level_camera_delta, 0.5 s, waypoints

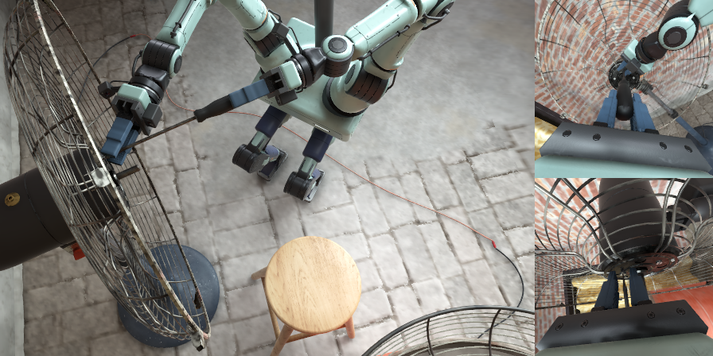R -276 711 372, -30 2 -95, 2 100 2, 22. L -58 706 487, -89 2 -46, -23 85 48, 26. Camera 1775, 0 91 42, 100 -1 0

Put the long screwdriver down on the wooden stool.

R499500498500500500500 L499500500500500500474
